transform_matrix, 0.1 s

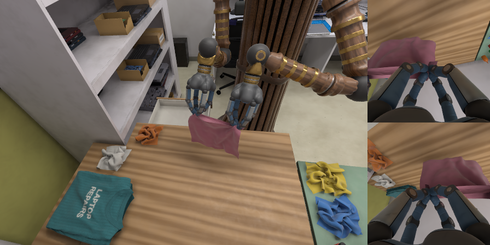R 600 71 1075, 48 16 -87, 40 84 37, 6, tips 0 -7 179, 13 2 176, 1 18 177, -9 3 178. L 536 263 1076, 47 16 -87, -78 53 -33, 6, tips 0 10 178, 15 -1 178, 1 -15 176, -14 -3 179. Base. Camera 1010 542 1699, -38 -55 -74, -74 66 -11
right matrix: -0.782 0.403 0.475 0.600 0.525 0.836 0.156 0.071 -0.335 0.372 -0.866 1.075; gripper: 0.006; thumb: 0.000 -0.007 0.179; index: 0.013 0.002 0.176; middle: 0.001 0.018 0.177; ring: -0.009 0.003 0.178
left matrix: -0.408 -0.781 0.473 0.536 -0.833 0.530 0.157 0.263 -0.373 -0.330 -0.867 1.076; gripper: 0.006; thumb: 0.000 0.010 0.178; index: 0.015 -0.001 0.178; middle: 0.001 -0.015 0.176; ring: -0.014 -0.003 0.179
base: 0.000 0.000 0.000

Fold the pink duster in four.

right matrix: -0.784 0.405 0.470 0.596 0.523 0.840 0.149 0.069 -0.335 0.362 -0.870 1.068; gripper: 0.000; thumb: 0.000 0.008 0.169; index: -0.004 0.000 0.165; middle: 0.000 0.000 0.166; ring: 0.011 0.000 0.164
left matrix: -0.408 -0.781 0.472 0.532 -0.833 0.530 0.159 0.262 -0.375 -0.329 -0.867 1.069; gripper: 0.000; thumb: 0.000 -0.004 0.169; index: -0.006 0.000 0.165; middle: 0.000 0.000 0.166; ring: 0.010 0.000 0.164
